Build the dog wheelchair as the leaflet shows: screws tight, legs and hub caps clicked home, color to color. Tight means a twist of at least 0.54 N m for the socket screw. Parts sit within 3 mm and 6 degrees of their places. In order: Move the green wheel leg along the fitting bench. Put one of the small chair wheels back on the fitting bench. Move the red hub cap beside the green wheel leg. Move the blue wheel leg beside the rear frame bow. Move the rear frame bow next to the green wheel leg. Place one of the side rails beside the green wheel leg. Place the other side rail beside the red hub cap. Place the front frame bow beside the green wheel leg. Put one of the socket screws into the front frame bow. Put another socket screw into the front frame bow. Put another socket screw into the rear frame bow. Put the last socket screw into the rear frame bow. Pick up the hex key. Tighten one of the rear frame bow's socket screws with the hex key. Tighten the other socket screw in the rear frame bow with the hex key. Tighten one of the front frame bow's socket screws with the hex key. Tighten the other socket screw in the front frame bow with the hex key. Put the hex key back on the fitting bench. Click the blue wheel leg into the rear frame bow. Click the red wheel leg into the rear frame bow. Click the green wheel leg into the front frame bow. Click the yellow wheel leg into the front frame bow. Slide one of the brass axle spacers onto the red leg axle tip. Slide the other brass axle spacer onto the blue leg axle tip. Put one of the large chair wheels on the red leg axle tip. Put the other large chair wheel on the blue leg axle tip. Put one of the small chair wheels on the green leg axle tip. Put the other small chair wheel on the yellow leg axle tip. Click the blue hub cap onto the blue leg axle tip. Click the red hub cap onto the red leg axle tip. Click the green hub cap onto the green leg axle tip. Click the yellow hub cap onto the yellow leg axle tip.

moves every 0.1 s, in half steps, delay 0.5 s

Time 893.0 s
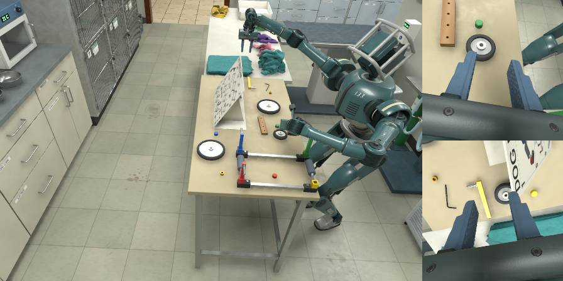C541 R562689681500600501400500504038e631663677 L608719540516557581598499481038e666689463

B479467500
B481470500
B484474500
B487478500
B489483500
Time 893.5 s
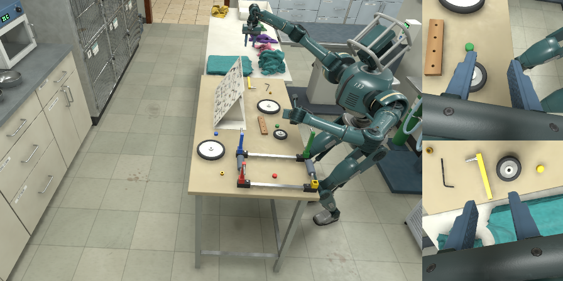C541 R569689702500600501400500504038e638663699 L615719562516557581598499481038e673689485

B492488500
B496494500
hold
hold
hold
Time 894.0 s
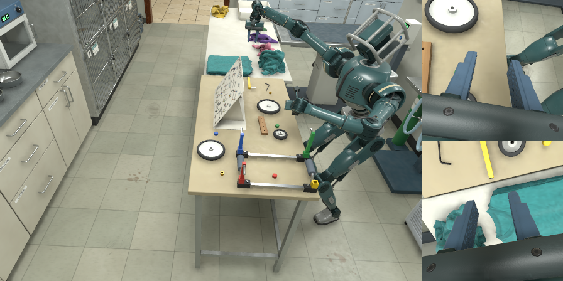C541 R574689719500600501400500504038e643663714 L620719578516557581598499481038e678689500

hold
hold
hold
R501526501
R503556503
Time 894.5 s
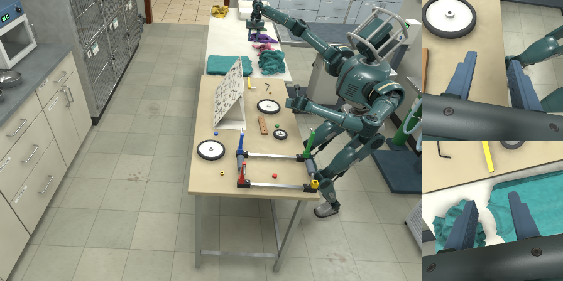C541 R575689721500600501400500503038e644663715 L621719580516557581598499481038e679689501

R503588506
R504612507
R507628507
R507632507
R507628507
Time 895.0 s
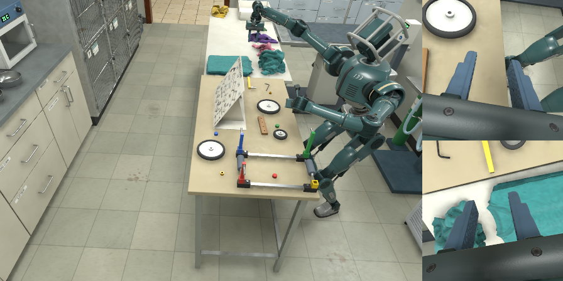C541 R575697722500600501400500503038e645666719 L621719580516557581598499481038e679689501

R506616506497502500500
R504588504e504522510
R503558503
R501528501
R501510501
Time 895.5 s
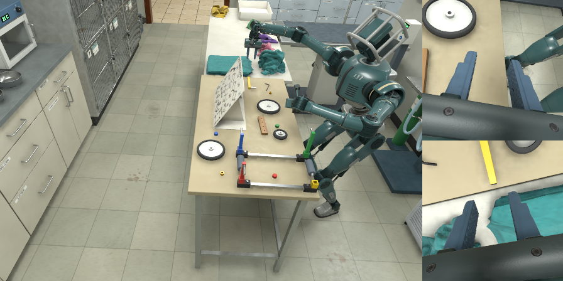C541 R577731723500600501400500504038e651681730 L621719580516557581598499481038e679689501

hold
hold
R500524500
R500550500
R500562500
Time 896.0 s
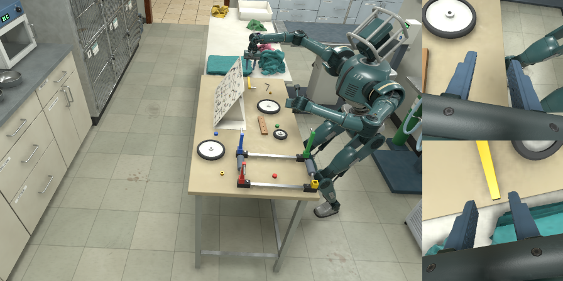C541 R578742724500600500400500505038e652684732 L621719580516557581598499481038e679689501

R500560500
R500550500
R500544500500502500500
R500540500
R500534500
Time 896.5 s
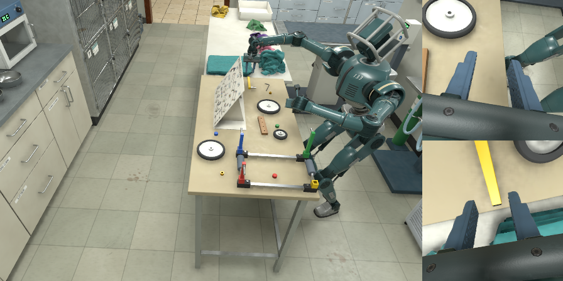C541 R578751724500600500400500505038e652687732 L621719580516557581598499481038e679689501

R500520500
hold
hold
R500498500500500500463
hold
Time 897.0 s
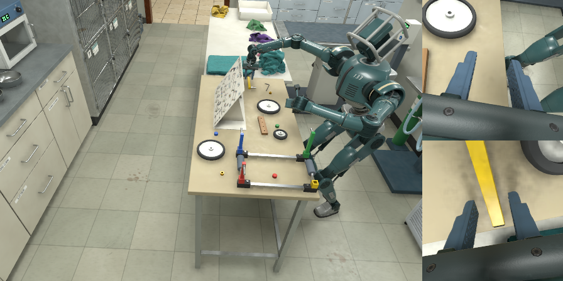C541 R578763724501600500400501506038e650691731 L621719580516557581598499481038e679689501

hold
hold
hold
hold
hold
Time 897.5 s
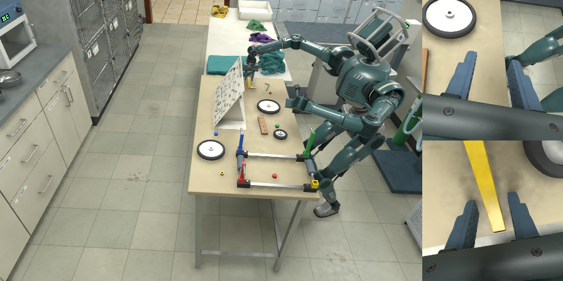C541 R578764724501600500400501505022e650691731 L621719580516557581598499481038e679689501

hold
R499476499 L501496499499494493500
R502452493 L501494496496488484500
R512448463494496500500 L506490492493482479500
R522458431489494500500 L506488489492478472500
R531466400483494500500e515484510 L506484489491472465500
R540472378479492498500 L506482489489468460500
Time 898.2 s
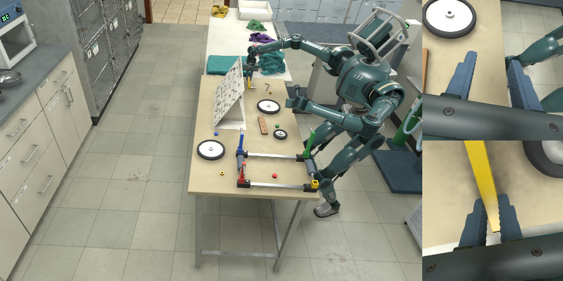C541 R578762724500600500400500505015e651690731 L621719580515557581599497483038e679688501

R544472368477492500500 L509482489489464460500
R544472365477492500500 L507484487489462460500
R543472366476492498500 L506482489491462462500
R543474363476490498500 L506482489492462463500
R544472362476490498500e479488481 L506484489492460463500e524468490
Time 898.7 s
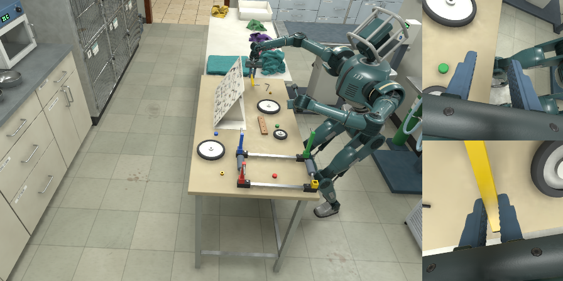C541 R583752707500600491400500501015e654687734 L622716578514559580596472504038e682684500

R544472365477492497500 L504484487492458466500
R544470365476492495500 L503484489493458467500
R544472365476492495500 L503484489496456467500
R544472362477490497500e461490460 L503484489498456466500
R544472365477490497500e457488450 L504484487498456469500
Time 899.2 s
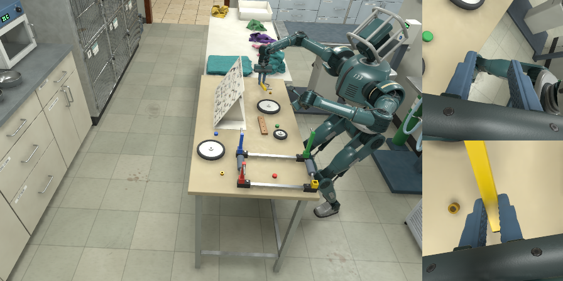C541 R596743667503595469400500492015e652685732 L624711575507562578569441542038e687677497

R544468365476492495500e458490449 L503484489499454470500
R544470368476492495500e457494441 L504484490500456472500
R541472370477492497500e457498436 L503486492502460473500
R537474383480494497500e463496436 L503490492502466479500
R528480411483494497500 L502492493502474484500
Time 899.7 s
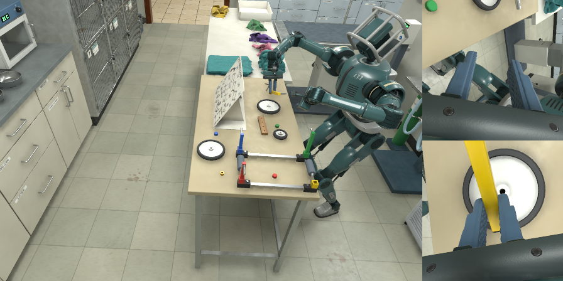C541 R608736631509587451401501484015e642683722 L625706571494565576526428564038e695670495

R519484439487496498500 L501494496500484489500
R509492466 L499498499500492494500
R502498490497500500500
hold
R500500500
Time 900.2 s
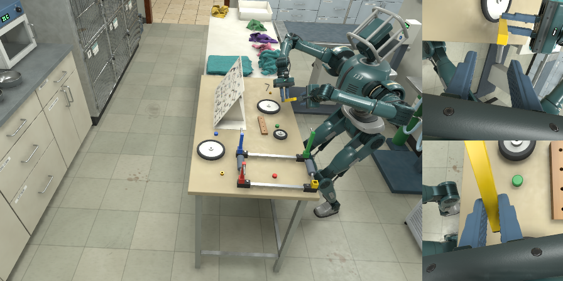C541 R619728600516577438403501477015e632681706 L626703569483566573487425565038e702666494

L500502503
L498512516
L497526528499502501500
L494530531
L494526525e481496510
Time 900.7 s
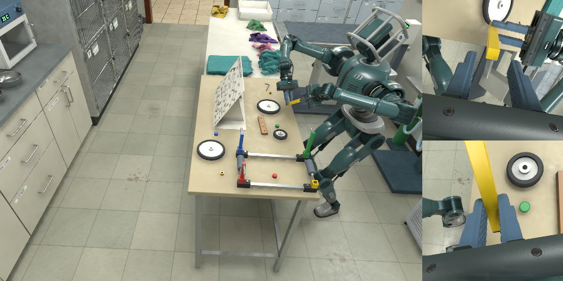C541 R620728596516574435403501477015e631682703 L626703569482567572483426565038e702665494

L494524525e483492511
L495520524e486496508
L497514514
L499504504
hold
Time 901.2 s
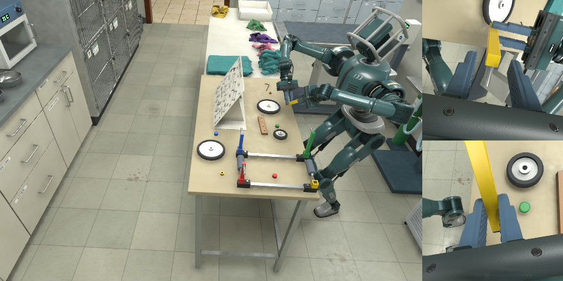C541 R620728596516574435403501477015e631682703 L625708575482567572484426565038e698665495

L500500500500500500462
hold
L500500500
hold
hold
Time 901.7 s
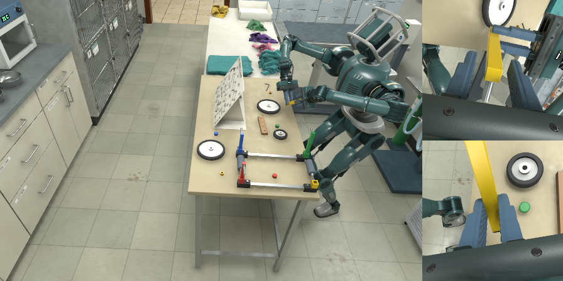C541 R620728596516574435403501477015e631682703 L624711578482567572484426565038e695665497

hold
hold
hold
R500500500500500500508
hold
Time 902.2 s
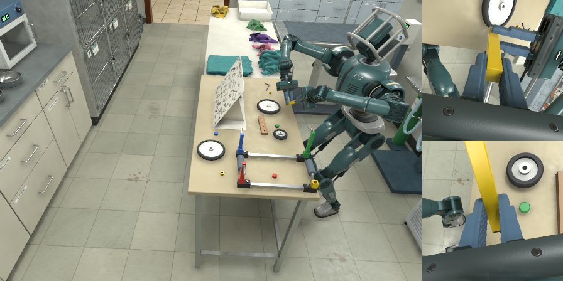C541 R620728596516574435403501477015e631682703 L624711578482567572484426565015e695665497

R500500500500500500512
hold
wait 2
R499498501500500500511
R499496504
R496486513
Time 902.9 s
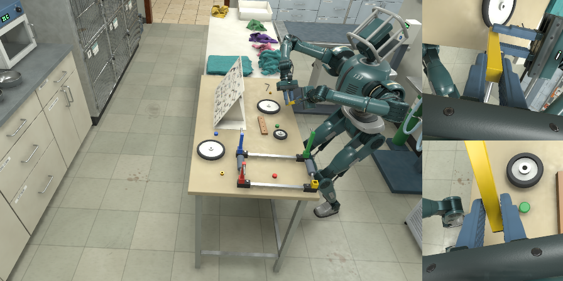C541 R620728596516574435403501477027e631682703 L624711578482567572484426565015e695665497

R494468528
R492458535 L501488496
R492462532 L500466489
R494474523 L500438477
R497488511 L502416467499500501500
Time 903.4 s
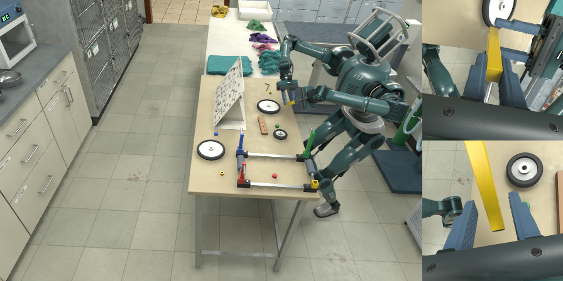C541 R620727596516574435403501477038e631681704 L624711578482567572484426565015e695665497

L502412456496506507500
L502428445487514515500
L502454431480524525500
L503480419473532535500e523498492
L501496412466540539500
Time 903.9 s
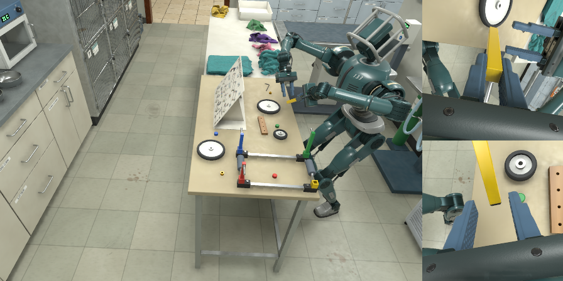C541 R618718604516574435403501477038e634680710 L624699573481567571485426566015e699662496

L501502409461542538500
L501506407460544536500
L504506404461546532500
L504504401459548526500
L504504398457550522500e506496500
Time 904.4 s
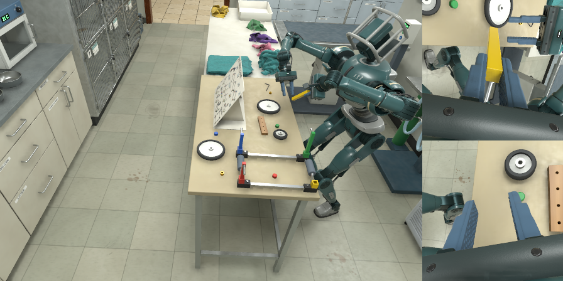C541 R618718604516574435403501477038e634680710 L625688556480575563514439578015e705661494

L504504398459552518500e504494501
L506504394459554512500e497496503
L506504388459556507500e489496506
L504502387460558502500e483494508
L507502384462560495500e476492512
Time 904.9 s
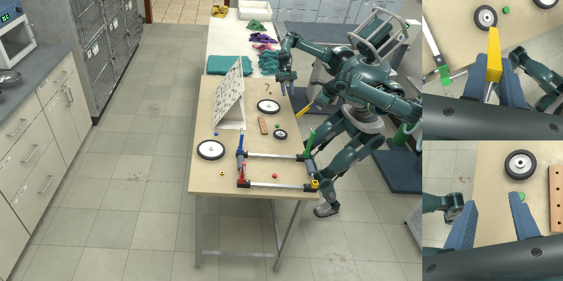C541 R618718604516574435403501477038e634680710 L626689527479590539566484574015e708663493

L509504383466560488500e466492517
L507516387472554485500e466498514
L506540400479542487500e474510505
L505566422487528490500
L502588445493512496500
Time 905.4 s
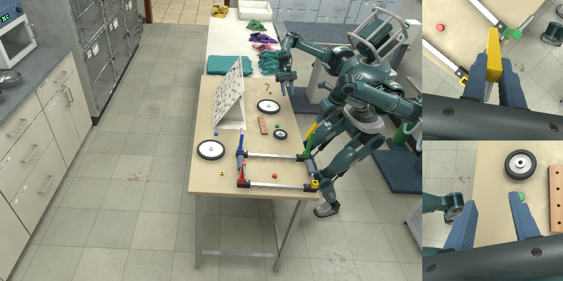C541 R618718604516574435403501477038e634680710 L628690497489598514595507530015e705661494

L499586462
L500566475
L500540486
hold
hold
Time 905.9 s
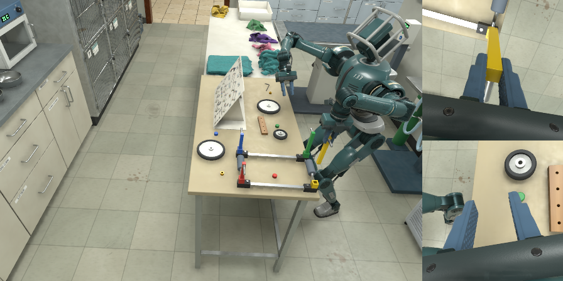C541 R618718604516574435403501477038e634680710 L631703474501600500600499497015e700666494

hold
hold
L500500500
L500504500
L500510500
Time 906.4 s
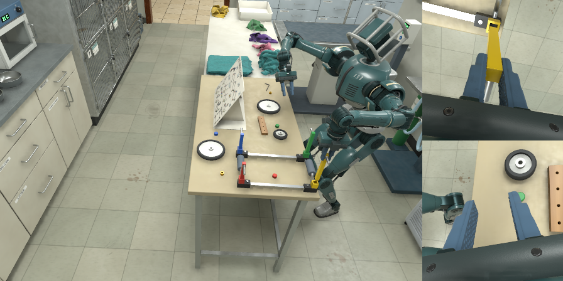C541 R618718604516574435403501477038e634680710 L631713470501600500600499497015e701670492

L501512501500502500500
L501512501
L500510500
L500510500
L500510500
L500512500
L500512500
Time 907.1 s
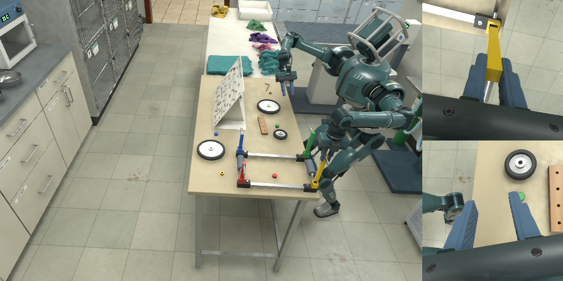C541 R618718604516574435403501477038e634680710 L631715470501600499600499496015e702671492

L500512500
L500510500
L500510500
L500510500
L500510500
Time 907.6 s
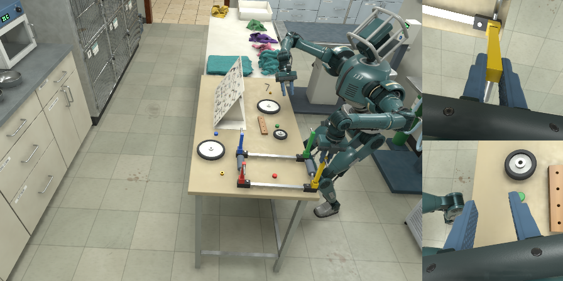C541 R618718604516574435403501477038e634680710 L631718470501600500600499496015e702672491

L500512500
L500512500
L500512500
L500510500
L500510500
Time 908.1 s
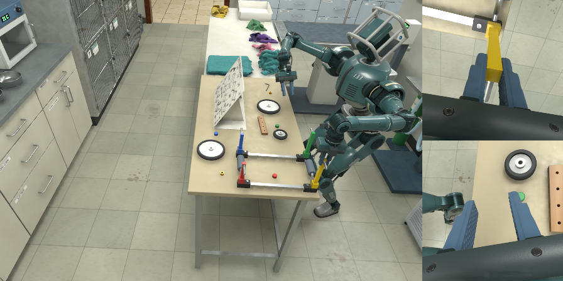C541 R618718604516574435403501477038e634680710 L631721470501600500600499496015e703673491

L500512500
L500512500
L500516500
L500520500
L500522500
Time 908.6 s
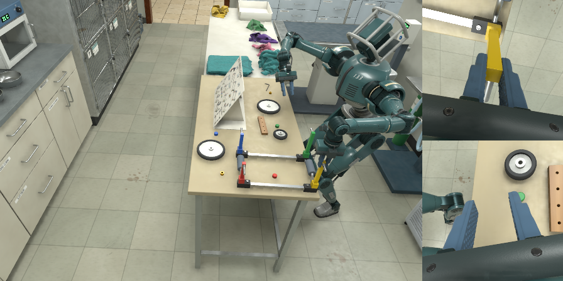C541 R618718604516574435403501477038e634680710 L631724470501600499600499496015e703674490

hold
hold
L499502499500500500500
hold
hold
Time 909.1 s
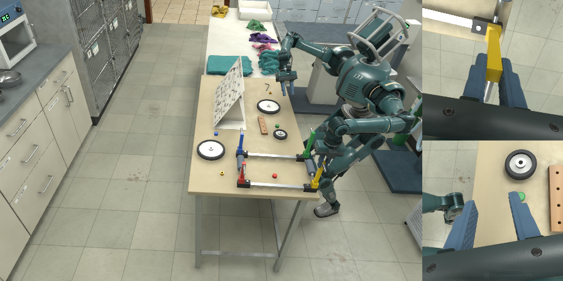C541 R618718604516574435403501477038e634680710 L631724470500600499600499496015e703675490

hold
L500500500500500500500
hold
hold
hold
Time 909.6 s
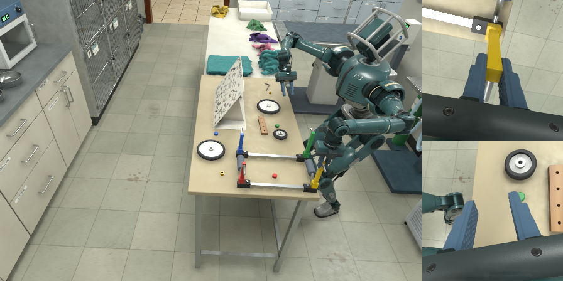C541 R618718604516574435403501477038e634680710 L631724470501600499600499496015e703675490

hold
R493504513500504500500 L500510500500500500509
R485510528500510500500 L500518500500500500514
R475516546499518499500 L500518500
R469520560499522499500 L500504500500500500509
R464524574500526500500 L500482503
R459526581500530500500 L499460501
R458528586499530499500 L494440506501494499500
R456528587497530500500 L487426510503484500500
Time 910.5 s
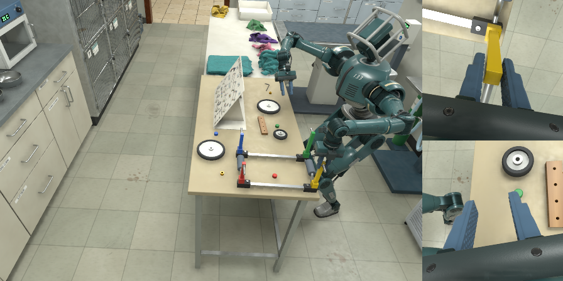C541 R616720608513574434402501482038e637681715 L631727470501600499600499496029e703676490

R455528588499532501500 L473426521504464501500
R456528587500532500500e550510540 L464440529508446503500
R456528587500532500500e546508533 L457468533511436503500
R455528588500532500500 L454490533513430504503
R455528588500530500500 L454500533511428506500
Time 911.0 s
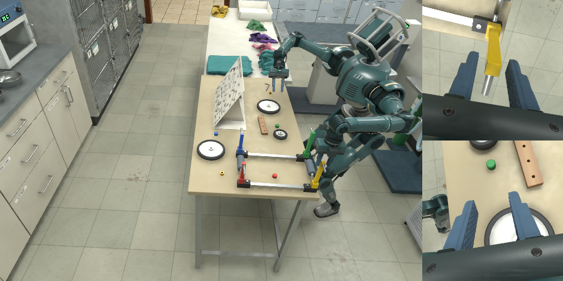C541 R604727631494573432401502511038e650687730 L629715471501600500600499502034e700671492

R455528588499530501500 L456500532510428507500
R458526589499532501500 L456500532508428509500
R456526590500532500500 L454500530507426510500e496490507
R456528590500532500500 L453500529506426511500
R458530591499532501500 L453498529506426511500
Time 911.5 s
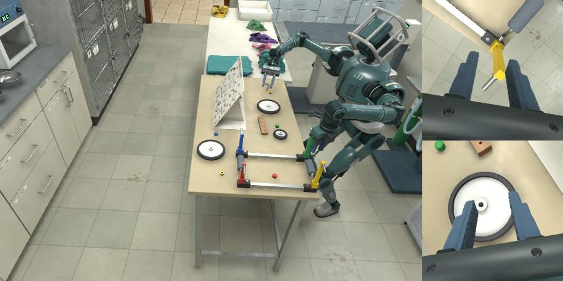C541 R594734653476573436407502537038e662690739 L619707479495600508585500552037e691668498

R458528591500532503500 L453498529504426513500
R458526591501532501500 L454500528501428513500
R458528591500532500500 L456500526500428511500
R458526589499530501500 L456500526498426513500
R464524577499526501500 L456498526496426513500
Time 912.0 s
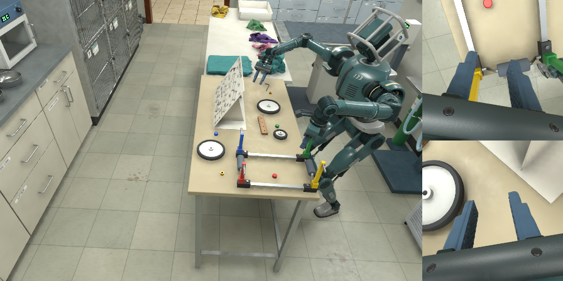C541 R582741677458572445422502562038e671693744 L607707487481598506533501594037e689666500

R472520563500522500500 L459500523494428511500
R478514546501518501500 L460510522494432511500
R484510532501512501500 L464528521496438510500e454496545
R491506517500506500500 L471562517496450507500e460510536
L477592514496464504500e463536519
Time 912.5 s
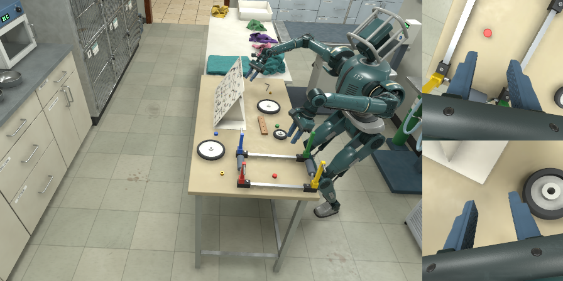C541 R571749701443571459442501582038e672694744 L595707494471595488466501594037e684663505

R500500500 L483610511497474503500e469554505
L486612508497482503500
L491588506499488501500
L496560504499492501500
L497530503
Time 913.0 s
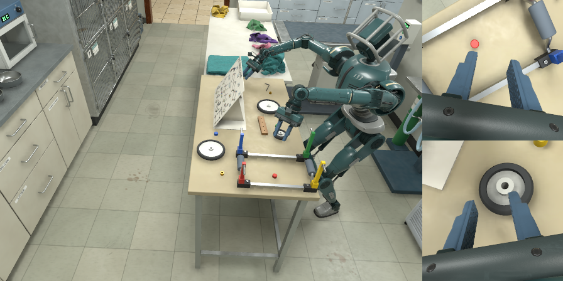C541 R566752711439571466452501588038e671694744 L585716500476592468422501562037e673665515

L500510503500498500500
L500500500
hold
hold
B500502499
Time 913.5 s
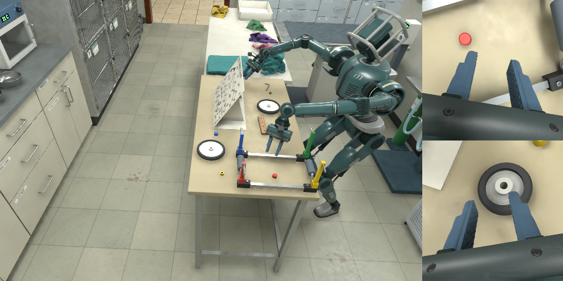C541 R566752711439571466452501588038e671694744 L583739501479590463414501551037e668675516

B501505496
B501508493
B501511491
B502515489
B503518486
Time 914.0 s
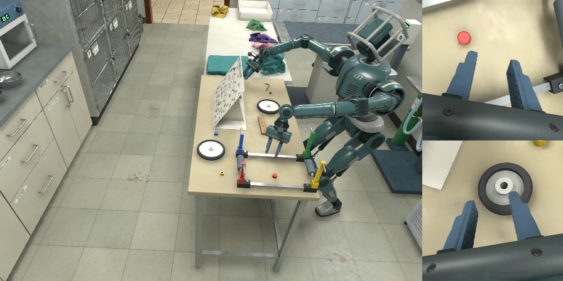C541 R566752711439571466452501588038e671694744 L582739502479590463414501551037e668675516

B503521484
B503523482
B504526479
B504529477
B504531476
